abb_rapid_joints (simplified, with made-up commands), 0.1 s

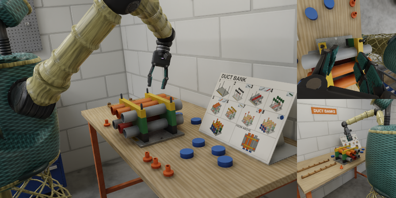R joints 151 44 29 111 -42 -87 -20, 581 -311 257, -36 -2 -93, -77 57 29, 51. Torso joints 566. Base. Camera -203 -1313 526, 57 78 -25, 79 -61 -10
MoveAbsJ [150.9,43.7,29.4,111.1,-42.3,-87.3,-20.0], v10, fine, tool0;
g_MoveTo 51.1;
Set_torso [566.4];
Set_base [0.0,0.0,0.0];

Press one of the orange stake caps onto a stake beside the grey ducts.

MoveAbsJ [152.5,44.6,22.3,110.8,-39.5,-95.5,-13.7], v400, fine, tool0;
g_MoveTo 58.0;
Set_torso [567.2];
Set_base [0.1,0.0,0.0];
